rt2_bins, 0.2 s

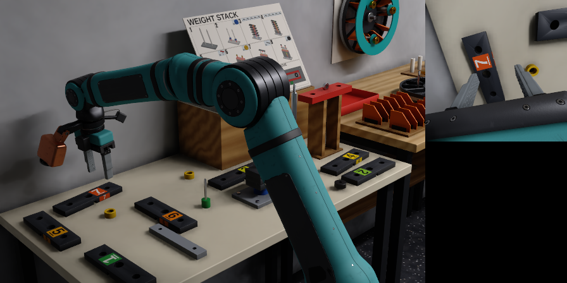R 899 120 93, 1 -8 -100, -99 -17 0, 65. Camera -451 761 719, 75 -57 -35, -61 -79 -3

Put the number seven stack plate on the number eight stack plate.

0 139 140 125 134 130 131 105
